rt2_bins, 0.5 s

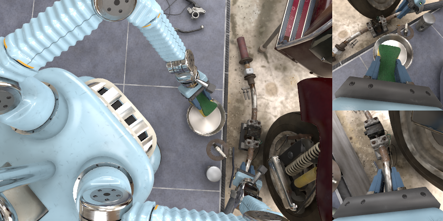R 445 -460 -25, 47 15 -87, 42 -90 8, 24. L 473 -146 91, 2 -60 -80, -100 -2 0, 41. Camera 269 -166 1101, 8 8 -99, 74 -67 0

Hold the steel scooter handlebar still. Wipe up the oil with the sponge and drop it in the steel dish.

0 128 128 128 128 128 128 255 116 101 121 128 128 128 151
